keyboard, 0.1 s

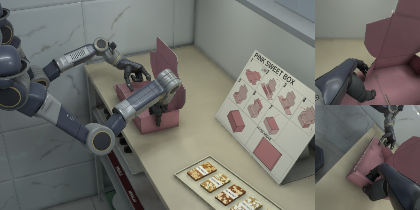R -5 945 1369, 8 99 -7, -34 10 93, 3, tips 15 37 123, 22 55 124, 5 55 121, -11 44 55, -22 42 51. L -79 945 1630, 27 72 -64, -93 1 -37, 55, tips 15 -12 124, 24 -83 125, 6 -82 125, -10 -40 66, -21 -39 59. Base. Camera 984, 0 54 84, 100 0 0

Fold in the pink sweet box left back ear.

R> x3 L> a1 f1 s13 i3 l1 x1
